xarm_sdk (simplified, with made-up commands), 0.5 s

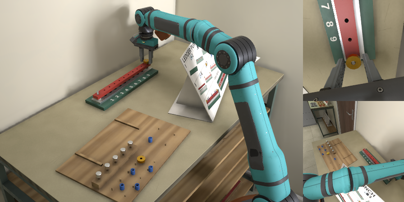R 879 -216 70, 0 0 -100, 99 14 0, 38. Base. Camera -143 1001 878, 53 -65 -55, -78 -63 0
arm.set_servo_cartesian([879.5, -216.0, 69.8, -179.8, -0.3, 98.2])
arm.set_gripper_position(291)
base.move(0.0, 0.0, 0.0)

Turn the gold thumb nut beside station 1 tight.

arm.set_servo_cartesian([879.4, -215.6, 70.1, -179.9, -0.1, 112.2])
arm.set_gripper_position(30)
base.move(0.0, -0.1, 0.0)
